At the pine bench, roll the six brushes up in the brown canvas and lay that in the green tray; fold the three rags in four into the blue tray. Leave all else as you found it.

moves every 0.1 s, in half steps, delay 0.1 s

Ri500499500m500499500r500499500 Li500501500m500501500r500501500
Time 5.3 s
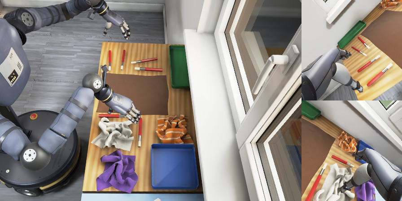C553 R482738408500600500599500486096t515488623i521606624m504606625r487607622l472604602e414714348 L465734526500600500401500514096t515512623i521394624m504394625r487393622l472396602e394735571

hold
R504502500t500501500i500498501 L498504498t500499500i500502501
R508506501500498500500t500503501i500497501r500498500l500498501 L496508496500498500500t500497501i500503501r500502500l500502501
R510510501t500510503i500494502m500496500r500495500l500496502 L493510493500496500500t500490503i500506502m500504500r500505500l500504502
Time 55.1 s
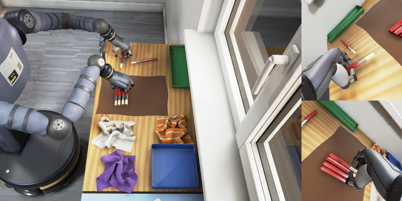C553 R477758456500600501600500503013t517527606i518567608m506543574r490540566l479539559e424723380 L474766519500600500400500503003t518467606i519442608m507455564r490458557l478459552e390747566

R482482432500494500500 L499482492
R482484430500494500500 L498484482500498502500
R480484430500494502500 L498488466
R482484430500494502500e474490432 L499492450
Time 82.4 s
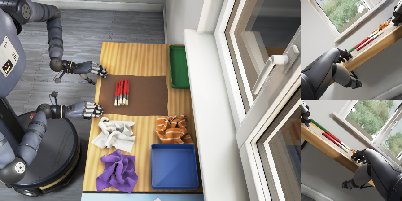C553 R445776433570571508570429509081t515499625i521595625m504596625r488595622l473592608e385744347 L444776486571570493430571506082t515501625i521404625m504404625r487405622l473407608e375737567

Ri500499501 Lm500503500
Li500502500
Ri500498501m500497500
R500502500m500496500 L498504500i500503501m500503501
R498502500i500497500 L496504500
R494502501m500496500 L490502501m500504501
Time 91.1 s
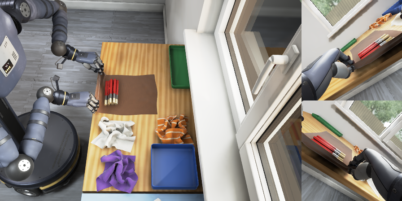C553 R447760434547588506588453508000t515543623i521553626m504552625r488547620l472550609e393737347 L446760486545589495411545506000t515450621i523445627m504449625r488455621l472451609e383730570

R524484499500500522500i499486494 L524484501498498522500t502490496i497516494r500500499
R524484499500500520500t503520491m500494497 L524484501498498520500t503489495m500505498
R526484499500502520500i497485494 L524486501500498520500t503488494i498517493m500505497r500501499
R526486499500502520500t503522490m500493497 L526488501500498520500t503487494i498518493m500506497
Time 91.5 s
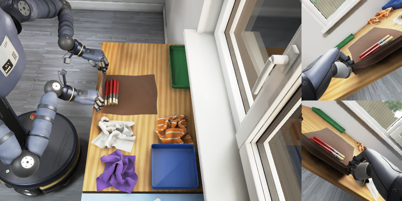C553 R452757433532595507594468508000t515544623i523552626m504552625r488547620l473549609e399732349 L451757486530595495405531504000t514450621i521444627m504449625r488455620l472451609e390728568

R526488499500502520500t503522489i497484493r501499500 L526490501498498520500t503486493i498519492
R526492499502502520500t504524488i499482492m500492496 L524492499496498521500t503485493i497520492
R526494499502502520500t505525487 L524494501498498520500t503484492m501506497
R524498499502502522500t505526487i500481492m501492496 L526498501498498520500t502483491i493519492r501500500
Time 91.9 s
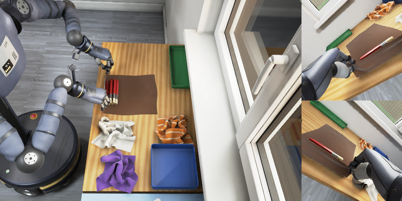C553 R457755434516598507598483506000t513545622i518553626m503552625r488546620l473549609e404728351 L456755486515599494401515503000t517450621i527446627m504451624r488456620l472451609e397727565

R524498499502502520500t506526486i502480491 L526500501498498520500t501482490i492520491m501505497
R526500501502502520500t506527486m502491496 L524502501498498520500t502481489
R524502501502504520500t505528484i497479490r500499500 L524500501498498518500t503480489i494522491m501505497
R524502499500504518500t505529484m501490495e518486514 L522502502498496516500t503479488i495523490m501506497
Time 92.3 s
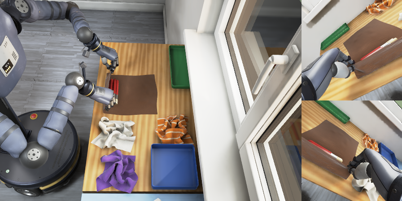C553 R462755434500600509600499504000t515545622i521553626m504552625r489546620l473549609e408725354 L461755486499600493400500501000t515449621i524445627m504452624r489456620l472451609e402727562

R522504498500502516500t505529483i498478489r500499499e515486512 L520506500498496516500e521496488
R520506498502500514500t505530482r500499499e511490511 L520508500498498514500t504477487i497525489
R518506500501500512500t505531482i498477489 L520506502499500512500t504476486m500507496
R518508500501502512500 L518508502499500512500t504475485i496526488
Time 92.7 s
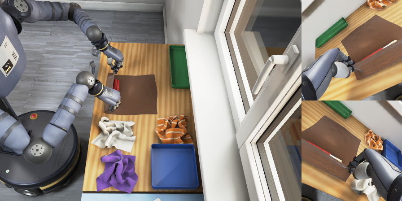C553 R466756434488599509599512503000t514546622i521553626m505552625r489544619l473549609e411723357 L465757486488599491401488499000t515449621i523445627m504452624r489456620l472451609e407726559

R518508498499502512500 L516508502499498512500t505475484r500501500
R518508498499502512500 L516508502499498512500t505474484i497527487
R518506498501502512500 L516506502499500512500
R516506498501500510500i498476488m500489494 L516506500499500510500r500501499
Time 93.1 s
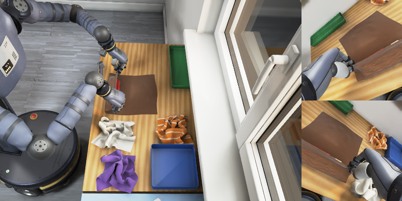C553 R470758434479597510598521501000t515546622i521553626m505552625r489544619l473549609e413722361 L469758486478597490402478499000t514449620i522444627m503453623r489457620l472451609e410726556

R514506498501500508500 L514506500499498508500
R510506499501502506500 L510504501501498506500
R506504499500500504500t505530482 L506502501500500504500
R502500500500500502500 L502502502500500502500
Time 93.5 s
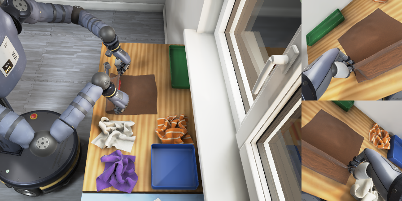C553 R472759434473596511596527501000t515547622i522553626m505552625r489544619l473549609e415721363 L471759486473596489404472498000t514449620i522444627m503452623r489458619l472451609e413727553

hold
R500500498
hold
hold
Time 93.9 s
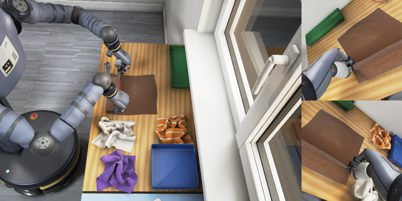C553 R472759434472595511596528501000t515547622i522553626m505552625r489544619l473549609e415721364 L472760486472595489404472498000t514449620i522444627m503452623r489458619l472451609e413727553

R502500500498500502500 L502500502500500502500
R504502500498500504500 L502502502500500504500
R506504499501500506500 L506502501501500506500
R508504499501500508500 L508502499499500508500
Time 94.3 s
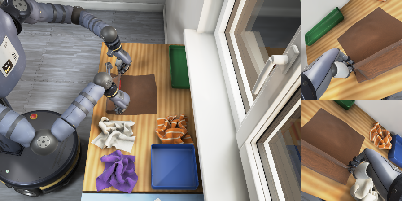C553 R473759434470595510595530501000t515547622i522553626m505552625r489544619l473549609e415721365 L472760487470595489405470498000t514449620i522444627m503452623r489458619l472451609e413726553

R508504499499500510500 L510502499499500510500
R510506499499500510500 L510504501499500510500
R510508499499498510500 L508506501501500510500
R508508499499500510500 L508508501501500510500
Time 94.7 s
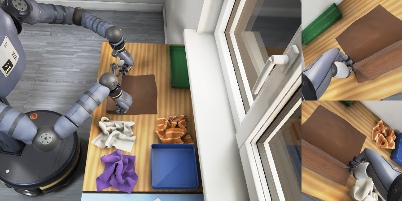C553 R475760434463592510593537501000t515547622i522553626m505552625r489544619l473549609e417720368 L474761487463592489407463498000t514449620i522444627m503452623r489458619l472451609e416726550

R506508499499500510500 L508508501499500510500
R508508499499500508500 L506508501499500508500
R508508499499500508500 L506508501501500508500
R506508499501500508500 L506506501501500508500
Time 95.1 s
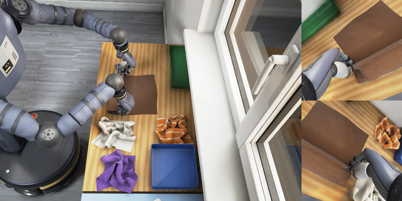C553 R476762434457590509590544501000t515547622i522554626m505552625r489544619l473549609e418719371 L475762487457589489410456499000t514449620i522444627m503452623r489458619l472451609e418726548

R504506498501500506500 L504504500
R502502498 L502502500500500502500
hold
L500500502
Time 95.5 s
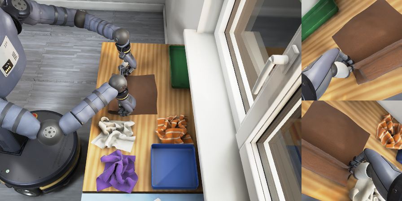C553 R477763434453588510588547501000t515547622i522554626m505552625r489544619l473549609e419718373 L476763486453588489412453499000t514449620i522444627m503452623r489458619l472451609e419726546

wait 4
Rt505528483 Li497524489
Rt503520489i498483492m500493496r499503501l499502500 Lt504484491i498521491m502503498r499496501l500497500
Rt501503498i499494496m500500498r499509502l500506500 Lt502501500i498508496m501497500r499491502l500494500
Rt500490502i499503499m499505500r500509501l500509500 Lt501514504i500500498m500492502r499487502l499491500
Rt500488503i498503499m500505500r500509501l500507500 Lt502517505i502498499m500491502r500488502l501494500
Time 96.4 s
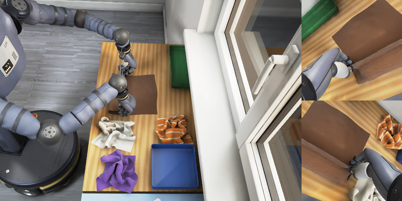C553 R477763434453588510588547501000t515548621i522555626m504553625r488547620l472551609e419718373 L476763487453588489412453499000t513448620i519443627m503451624r488454620l472449609e419726546

Rt500487504m500504501r500507501l500506500 Lt501520505i500500498m500490502l501494500
Rt500493502m500502500l500503500 Lt500517504m502492501
Rt500499500 Lt500504501m501498500
Rt500499500i500503500m500502500r500503500l500503500 Lt500501500i500497501m500499500r500497500l500496500
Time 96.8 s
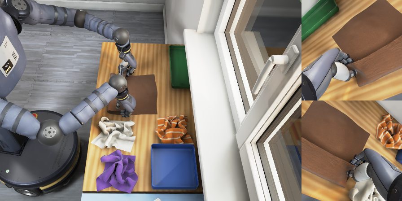C553 R477763434453588510588547501008t515535625i521557625m504558625r488558621l473559609e419718373 L476763487454588489412453498011t515467625i521443625m504441626r488442622l473441609e419726546

L500498500t500498499i500497501l500497500
R502498500
Rt500499500
Rt500497500i500502500m500503500r500503500l500503500 Lt500502500i500497500m500497500r500497500l500497500
